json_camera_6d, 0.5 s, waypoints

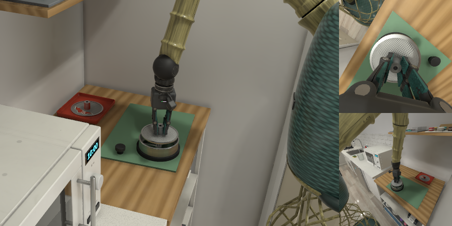R -33 50 1466, -9 87 48, -99 -2 -15, 21. Base. Camera 860, 8 -87 -48
{"arm": {"position": [-0.033, 0.050, 1.466], "rotation": [0.120, 0.489, -0.864, -0.989, -0.020, -0.149], "gripper": 0.021}, "base": [0.000, 0.000, 0.000]}

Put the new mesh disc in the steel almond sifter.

{"arm": {"position": [-0.033, 0.057, 1.470], "rotation": [0.119, 0.491, -0.863, -0.989, -0.020, -0.148], "gripper": 0.000}, "base": [0.000, 0.000, 0.000]}
